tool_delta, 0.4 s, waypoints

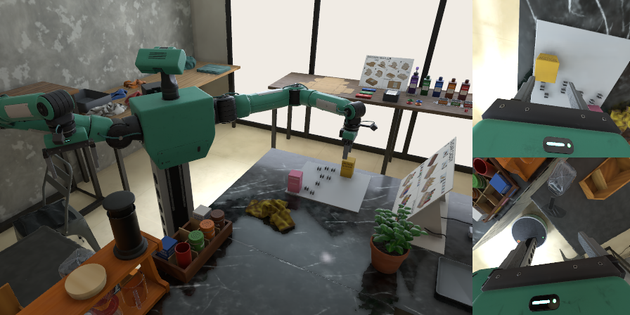R -510 507 860, 0 100 0, -87 0 -49, 110. L 491 732 1322, -2 100 -1, -49 -1 -87, 66. Base. Camera 863, -1 49 87, 100 3 0

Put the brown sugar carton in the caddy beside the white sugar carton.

R500500500 L511484500501501499500 B500500500
